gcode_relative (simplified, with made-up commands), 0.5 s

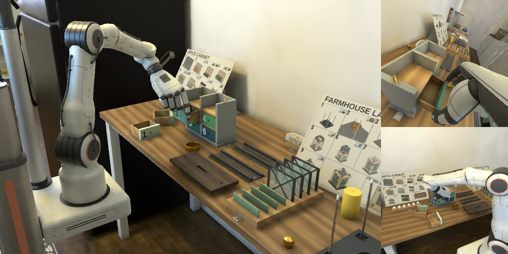R 551 165 117, 25 0 -97, 0 -100 0, 63, tips 21 9 177, 22 124 178, 9 64 89, -14 62 79, -31 60 72. Base. Camera -218 -1162 694, 48 78 -39, 85 -53 -2

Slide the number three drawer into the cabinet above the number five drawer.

G91 G1 X33.0 Y0.3 Z-1.9 A0.1 B-11.4 C-0.1 S48.4
